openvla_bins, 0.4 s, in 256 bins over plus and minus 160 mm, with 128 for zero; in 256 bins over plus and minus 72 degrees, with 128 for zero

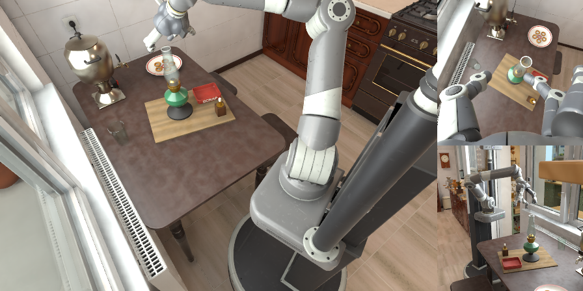R -202 -374 916, -42 17 89, 66 -61 43, 67, tips 0 -51 176, 30 123 158, 0 39 177, -30 123 158. Base. Camera 1656, -5 -62 -78

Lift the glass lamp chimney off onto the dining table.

136 101 160 122 138 134 114 128 128 128 128 129 127 128 133 129 128 129 127 128 128 128
